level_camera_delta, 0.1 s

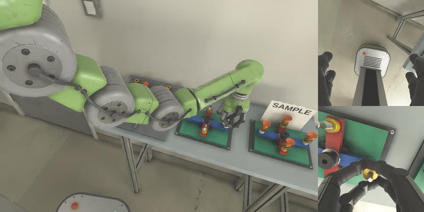R 280 653 506, -1 100 -1, 100 1 -5, 0, tips 18 -12 148, 18 -3 143, -18 15 149, -18 6 141. L -431 552 645, 0 100 0, 100 0 2, 126, tips 18 74 147, 18 -74 147, -18 -74 147, -18 74 147. Base. Camera 721, 0 74 67, 100 0 0

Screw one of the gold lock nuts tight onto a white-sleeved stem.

R499499501500487499517t500493498i500522504m500504498r500475506 L500500500 B500500500
